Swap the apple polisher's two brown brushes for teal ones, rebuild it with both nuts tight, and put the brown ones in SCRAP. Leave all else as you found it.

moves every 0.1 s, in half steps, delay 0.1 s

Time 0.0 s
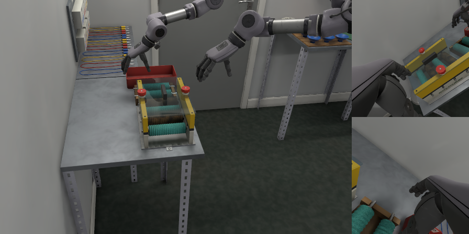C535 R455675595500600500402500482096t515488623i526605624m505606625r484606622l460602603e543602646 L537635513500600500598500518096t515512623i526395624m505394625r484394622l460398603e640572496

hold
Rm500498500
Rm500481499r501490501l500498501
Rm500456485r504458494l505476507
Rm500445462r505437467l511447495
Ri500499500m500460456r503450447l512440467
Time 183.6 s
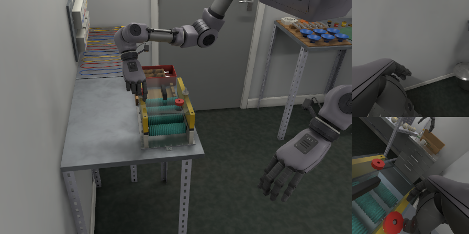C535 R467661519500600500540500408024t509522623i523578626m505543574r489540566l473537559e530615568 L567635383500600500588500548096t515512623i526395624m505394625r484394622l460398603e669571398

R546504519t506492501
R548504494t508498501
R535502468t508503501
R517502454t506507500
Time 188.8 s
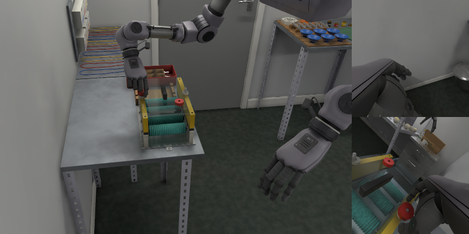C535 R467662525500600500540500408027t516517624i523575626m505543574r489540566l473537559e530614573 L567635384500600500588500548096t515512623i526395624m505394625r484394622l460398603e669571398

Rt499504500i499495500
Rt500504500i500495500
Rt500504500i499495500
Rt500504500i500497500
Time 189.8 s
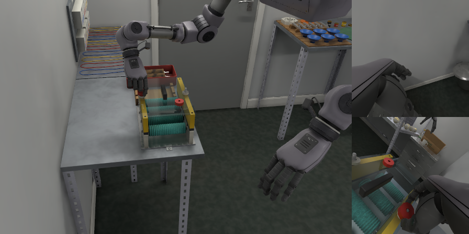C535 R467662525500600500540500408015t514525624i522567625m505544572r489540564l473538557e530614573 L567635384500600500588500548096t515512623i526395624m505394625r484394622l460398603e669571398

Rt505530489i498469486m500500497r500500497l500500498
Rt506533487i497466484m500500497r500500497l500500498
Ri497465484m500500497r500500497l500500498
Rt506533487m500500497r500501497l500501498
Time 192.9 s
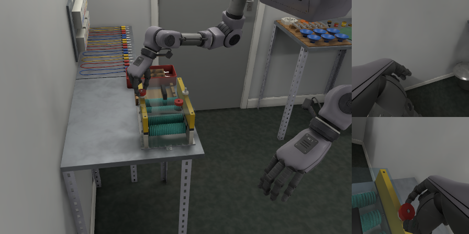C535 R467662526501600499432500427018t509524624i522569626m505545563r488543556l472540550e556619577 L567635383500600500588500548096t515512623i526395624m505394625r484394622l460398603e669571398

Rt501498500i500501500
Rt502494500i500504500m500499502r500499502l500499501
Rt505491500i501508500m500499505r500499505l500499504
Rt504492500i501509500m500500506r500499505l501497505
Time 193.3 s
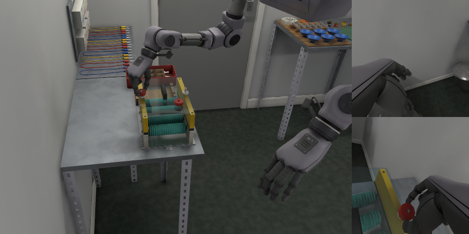C535 R467662526501600499431500427023t511520624i523571626m505545564r488542557l472539551e557619577 L567635384500600500588500548096t515512623i526395624m505394625r484394622l460398603e669571398

Rt503496500i501505500m500500506r500499506l501498505
Rm500500505r500499505l500499505
Rm500499505r500499504
hold
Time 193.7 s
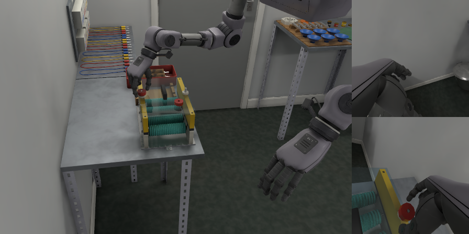C535 R467662526501600499431500428032t514514624i523578626m505544572r489540564l473537558e557619577 L567635384500600500588500548096t515512623i526395624m505394625r484394622l460398603e669571398

Rl500500501
R500488500t501501501
R500472500
R510458497500494500500
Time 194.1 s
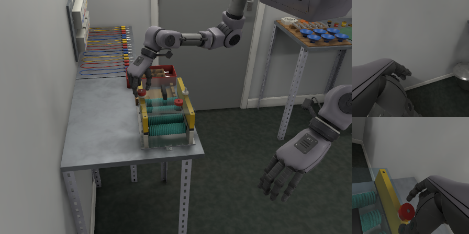C535 R468661526501600499431500428031t515514624i523578626m505544574r489540566l473537559e556619577 L567635384500600500588500548096t515512623i526395624m505394625r484394622l460398603e669571398

R525452491500486500500
R540466485500480500500
R547488481500478500500
R551504480500474500500
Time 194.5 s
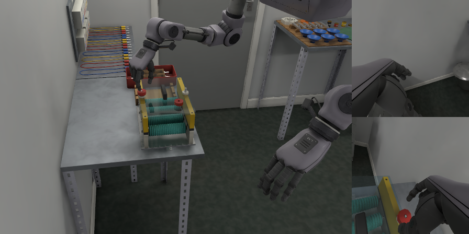C535 R473653524500600500439500421031t515515625i523578626m505544574r489540566l473537559e559619578 L567635384500600500588500548096t515512623i526395624m505394625r484394622l460398603e669571398

R551508480500474500500
R551508480500474500500
R551506480500474500500
R551506480500474500500
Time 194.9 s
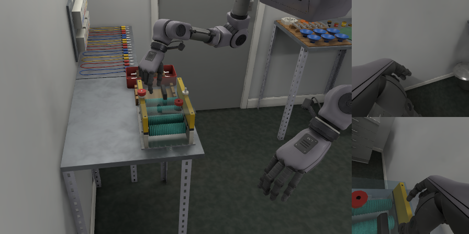C535 R483654520500600500454500411031t515515625i523578626m505544574r489540566l473537559e565620575 L567635384500600500588500548096t515512623i526395624m505394625r484394622l460398603e669571398

R551508482500474500500
R549508481499474498500
R549506481501474498500
R549506481500474500500
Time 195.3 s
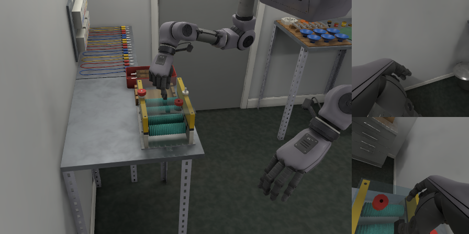C535 R494656516500600500471500404031t515515625i523578626m505544574r489540566l473537559e572621570 L567635384500600500588500548096t515512623i526395624m505394625r484394622l460398603e669571398

R551506480500476500500
R543506484500480500500
R532504487500484500500
R519502493500490500500
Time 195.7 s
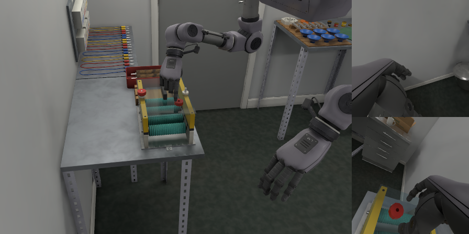C535 R503657513499600500487500401031t515515625i523578626m505544574r489540566l473537559e578621564 L567635383500600500588500548096t515512623i526395624m505394625r484394622l460398603e669571398

hold
hold
hold
R498516501501500498500t500502500i500497500
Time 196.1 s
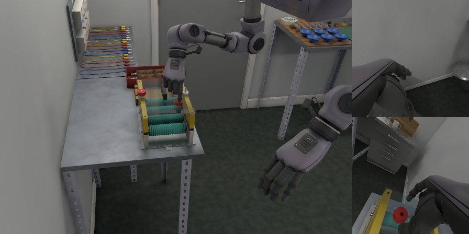C535 R505657512499600500490500400031t515515625i523578626m505544574r489540566l473537559e579621563 L567635384500600500588500548096t515512623i526395624m505394625r484394622l460398603e669571398

R498530501t500505500i500495500
R498536501499498498500i500495500
R500530500t500505500i500494500
R500518500t500505500i500494500
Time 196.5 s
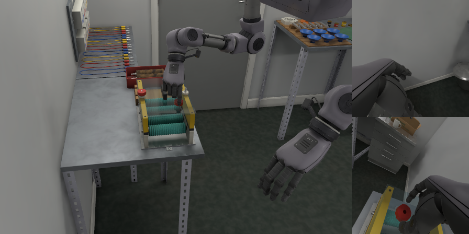C535 R504663512501600500491501400024t515519625i523573626m505544574r489540566l473537559e578621564 L567635384500600500588500548096t515512623i526395624m505394625r484394622l460398603e669571398

Rt500505500i500494500
Rt500506500i500494500
Rt500502499i500498499
Rt501507498i500493498m500500499r500500499l500500499
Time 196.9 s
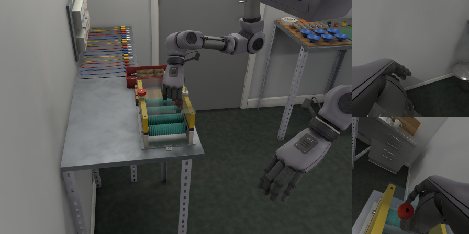C535 R504664512501600500491500400018t515523625i522568626m505544574r489540566l473537559e578621564 L567635384500600500588500548096t515512623i526395624m505394625r484394622l460398603e669571398

R500498500t501512497i499488497m500500497r500500497l500500498
R500486500t502515496i499486496l500500497
R501472502m500500497r500500497
R503460512500492500500t503515497i499485496m500500497r500500497l500500498
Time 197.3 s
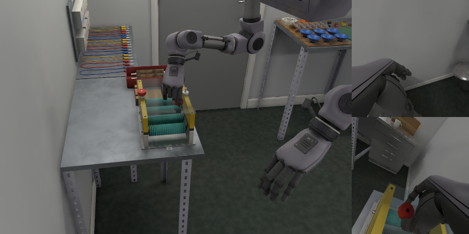C535 R505662512501600500491500400016t514525624i522567626m505544571r489540563l473537557e578621564 L567635384500600500588500548096t515512623i526395624m505394625r484394622l460398603e669571398

R507458525500482500500m500500497l500500498
R511474541500474500500m500500497r500500497l500500498
R515492550500468500500
R518500553500464500500i499485495m500500497r500501497l500501498
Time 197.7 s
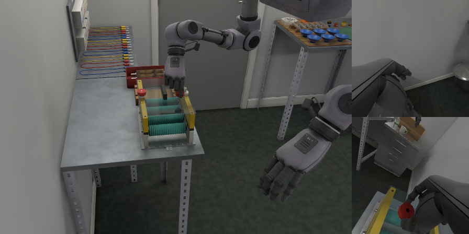C535 R506656518500600501505501400016t514525624i522567626m505544567r489540559l473537554e573619578 L567635383500600500588500548096t515512623i526395624m505394625r484394622l460398603e669570398

R518502553499464498500
R516504552499466498500m500500497r500501498l500501498
R515504548499468498500
R512502538500474500500
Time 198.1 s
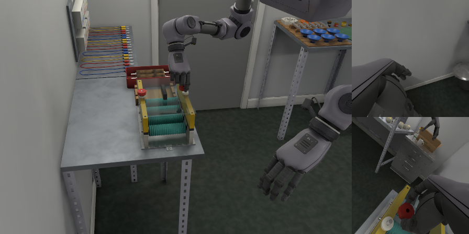C535 R510656529500600501529501404016t514524624i522566626m505544564r488541557l473538552e566612596 L567635384500600500588500548096t515512623i526395624m505394625r484394622l460398603e669570398

R509502527500482500500m500501499r500502499l500501499
hold
R501500504499498498500
hold
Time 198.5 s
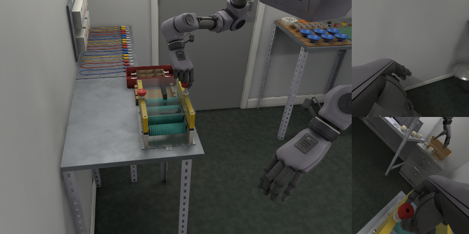C535 R511656533500600501540500408016t514524624i522566626m505545563r488543556l472539551e564609601 L567635384500600500588500548096t515512623i526395624m505394625r484394622l460398603e669571398

hold
hold
hold
R500502500499500502500
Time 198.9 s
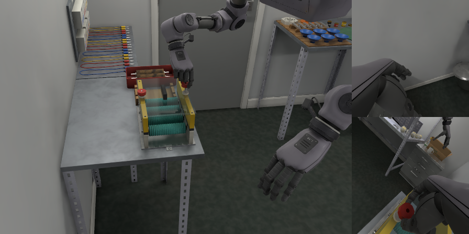C535 R511656533501600500539500408016t514524624i522566626m505545563r488543555l472539551e564609601 L567635384500600500588500548096t515512623i526395624m505394625r484394622l460398603e669571398

R502506499
R502510499
R500512500
R500512500
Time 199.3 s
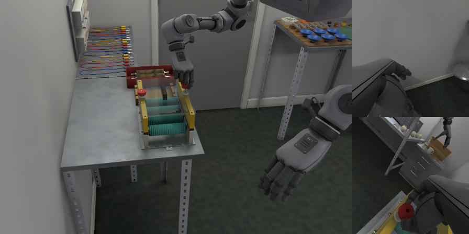C535 R512658533500600500540500408016t514524624i522566626m505545563r488543555l472539551e565610600 L567635383500600500588500548096t515512623i526395624m505394625r484394622l460398603e669571398

R500512500
R500512500
R500512500
R500508500
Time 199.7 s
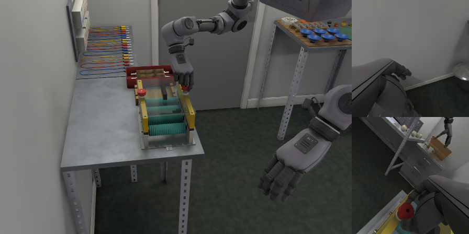C535 R512661533500600500539500408016t514524624i522567626m505545563r488543555l472539551e566611599 L567635384500600500588500548096t515512623i526395624m505394625r484394622l460398603e669571398

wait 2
R500502500t502508498i499493498
Rt500499500i500499500
Ri500501500
Rt500499500
Ri500501500
Rt500499500
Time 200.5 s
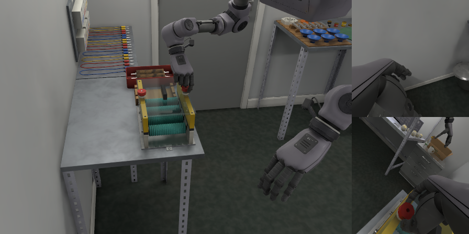C535 R512661533500600500539500408019t514522624i522569626m505545563r488543555l472539551e566611598 L567635384500600500588500548096t515512623i526395624m505394625r484394622l460398603e669571398

Rt500495500i500505500m500500501
Rt501492500i501509500m500499505r500498505l500499504
Rm500500506r500499505l501498505
Rm500500506r500499505l500499506
Rt500499500m500500506r500499505l500499504
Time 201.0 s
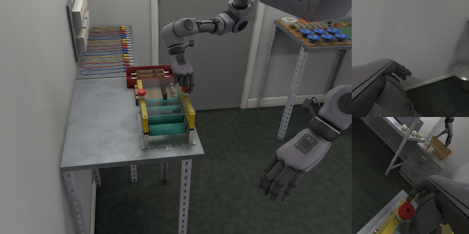C535 R512661533500600500539500408031t515515624i523577626m505544568r488542560l473538555e566611598 L567635384500600500588500548096t515512623i526395624m505394625r484394622l460398603e669571398

Rm500499505r500499505l500500503
Rr500499504
Rl500500501
R513500494
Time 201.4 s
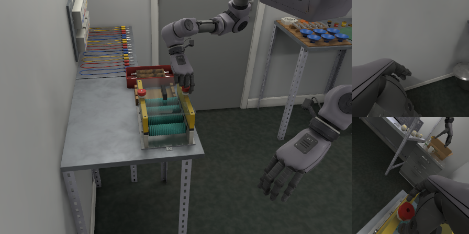C535 R512661533500600500539500408031t515515624i523578626m505543574r489541565l473538559e566611598 L567635384500600500588500548096t515512623i526395624m505394625r484394622l460398603e669571398

R539500483
R554502469
R543502460
R516500452t501507500
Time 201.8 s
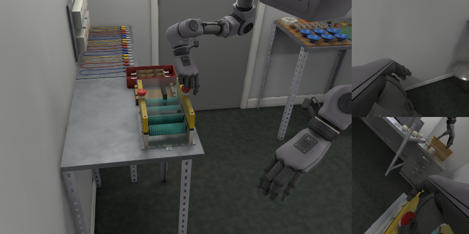C535 R519661530500600500539500408038t515508624i523578626m505543574r489540566l473537559e577615589 L567635384500600500588500548096t515512623i526395624m505394625r484394622l460398603e669571398

R489500449t499509500
R464500464t496510500
R446500485500498500500t493507499
R448500516t491499499
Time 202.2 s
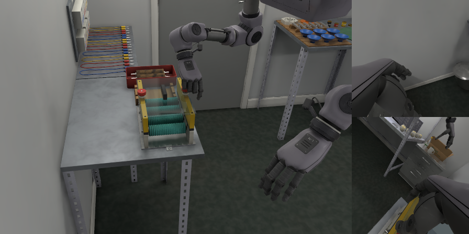C535 R517661522500600500539499408023t520522624i523578626m505543574r489540566l473537559e574619578 L567635383500600500588500548096t515512623i526395624m505394625r484394622l460398603e670571398

R465502538t494494500
R490502548t496490501
R517502547t499488501
R535502532t503489501
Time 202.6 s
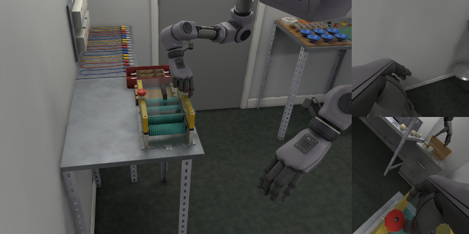C535 R511661528500600500540500408026t508520623i523578626m505543574r489540566l473537559e568615590 L567635383500600500588500548096t515512623i526395624m505394625r484394622l460398603e669570398

R549504512t506494501
R543502484t508499501
R532502463t507504501
R508500452t505509500
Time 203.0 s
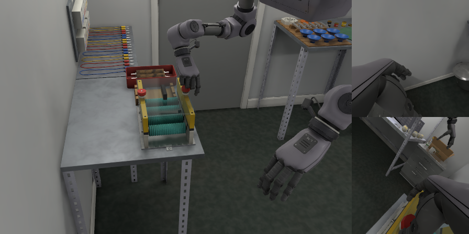C535 R519662529500600500540500408042t514504624i523578626m505543574r489540566l473537559e577615587 L567635384500600500588500548096t515512623i526395624m505394625r484394622l460398603e669571398

R481500453t502513500
R459500469t497514500
R444500492t494511500
R452500521t492501500
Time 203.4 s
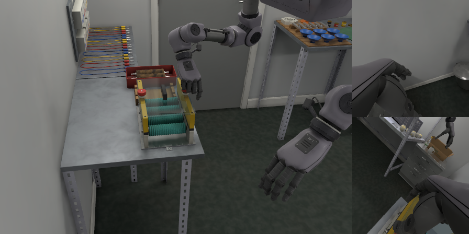C535 R516662522501600500539499408023t524522624i523578626m505543574r489540566l473537559e574619578 L567635383500600500588500548096t515512623i526395624m505394625r484394622l460398603e670571398

R471502545t491493500
R497504550t492487501
R523504548t496482502
R541504531t502483502
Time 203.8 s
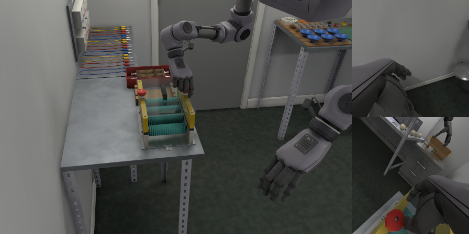C535 R511661528500600500540500408022t508523623i523578626m505543574r489540566l473537559e569615591 L566635383500600500588500548096t515512623i526395624m505394625r484394622l460398603e669571398

R552504507t505490501
R542502479t507498501
R524502458t507504501
R500502452t506510501
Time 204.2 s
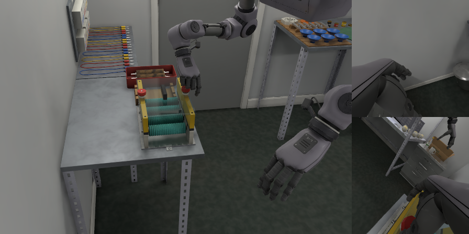C535 R520662529500600500540500408044t513501624i523578626m505543574r489540566l473537559e578616586 L567635384500600500588500547096t515512623i526395624m505394625r484394622l460398603e669571398

R476502455t502515500
R456500474t497518500
R443500496t491516500
R447500520t485508500
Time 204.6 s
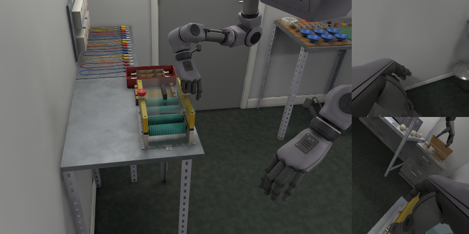C535 R517662522501600501538500408025t531520623i523578626m505543574r489540566l473537559e573619579 L568635384500600500588500548096t515512623i526395624m505394625r484394622l460398603e670571398

R471502545t488494501
R503504551t489489501
R529504546t494484502
R546504527t500482502
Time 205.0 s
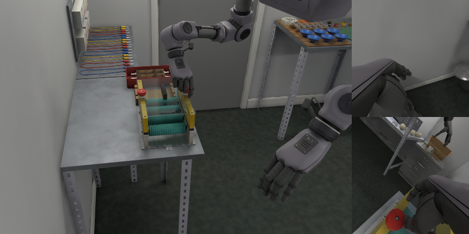C535 R511662528500600500540500408019t506526622i523578626m505543574r489540566l473537559e569614591 L566635383500600500588500548096t515512623i526395624m505394625r484394622l460398603e669570398

R554504502t508488501
R540504473t511497501
R519502454t510505501
R493502450t506510501
